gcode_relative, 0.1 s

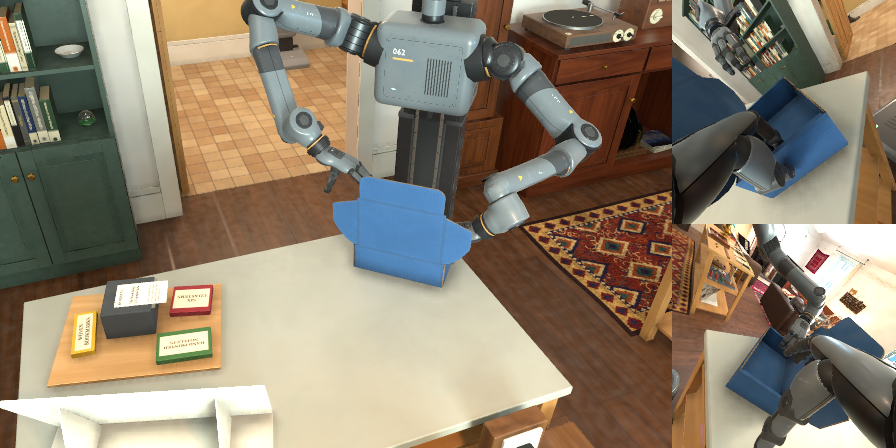R 470 -85 968, 3 18 -98, 5 98 18, 96, tips 17 -20 119, 30 112 120, 6 113 121, -19 115 117. L 500 194 853, 1 -13 -99, 0 99 -13, 3, tips 17 -35 123, 24 -54 125, 6 -54 124, -14 -43 56. Base. Camera 1755 355 1829, -76 -28 -58, -36 93 1

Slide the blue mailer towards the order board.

T1 G91 G1 X2.8 Y2.1 Z-3.8 A-0.4 B0.1 C-3.7 S96.0
T1 M100 (thumb) 0.1 1.1 0.9
T2 G91 G1 X0.0 Y0.3 Z8.1 A-0.5 B-0.2 C0.1 S0.0
